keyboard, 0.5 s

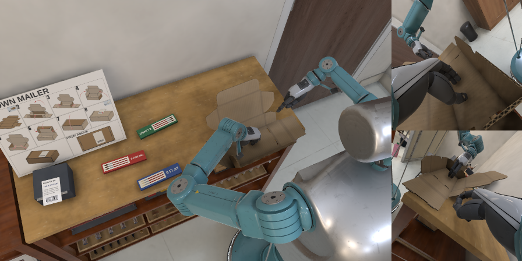R 434 1142 793, -20 98 -9, -89 -22 -39, 0, tips 33 78 95, 29 110 121, 5 40 64. L 239 1142 601, -4 100 6, -89 -1 -46, 36, tips 15 -21 124, 21 -72 125, 5 -72 125. Base. Camera 1964, 3 87 50, 100 -3 0

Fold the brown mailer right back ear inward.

R> a17 f11 s43 q1 L> f17 x1
